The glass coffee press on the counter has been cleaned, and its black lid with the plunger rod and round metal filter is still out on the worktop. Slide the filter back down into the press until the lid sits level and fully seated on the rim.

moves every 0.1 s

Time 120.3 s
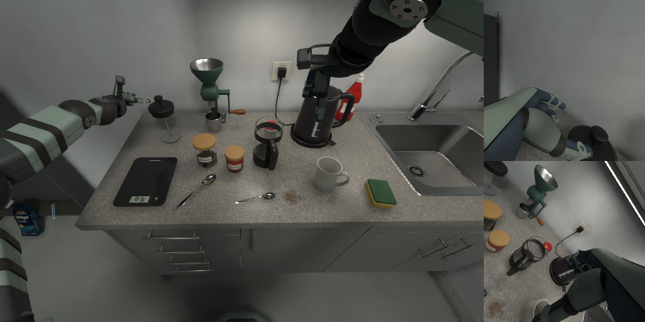C547 R539554342500600500499500600081t513490603i518589604m503590605r489590602e580515266 L411586408548542577585500447045t513500605i513422605m505463562r492466556e401559286

L501499498500500500500
hold
L502499498
L502498497
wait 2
L502499499t500501500
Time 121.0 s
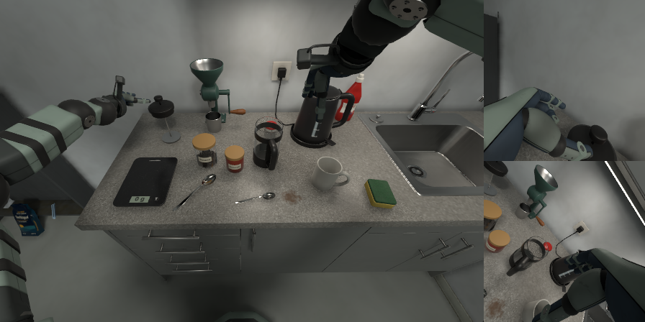C547 R539554342500600500499500600081t513490603i518589604m503590605r489590602e580515266 L411586407548542577585500447045t513500605i513422605m505463562r492466556e401559286

L505501502t500497500i500503500
L509504506t500493500i500507500
L513506511t500490500i500510500
L515508515t500497500i500504500
L516509517t501483498i501517498m500500498r500500498
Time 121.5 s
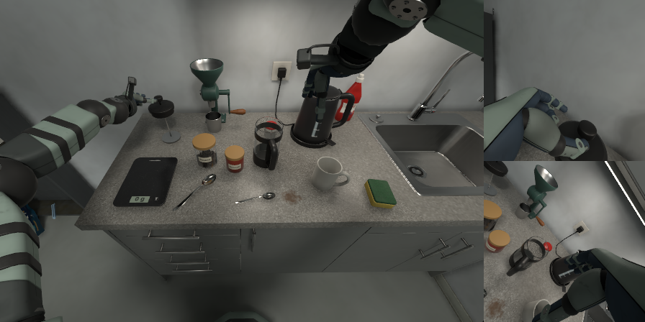C547 R539554342500600500499500600081t513490603i518589604m503590605r489590602e580515266 L417589413548543577585500447034t513493605i513430605m505463562r492466556e406561291

L515509517t500501500i500501500m501500500r499500500
L513507514t500499500i499500500m500500501
L509504509t499503500m500500501r500500501
L504502503i500498500
L502500499
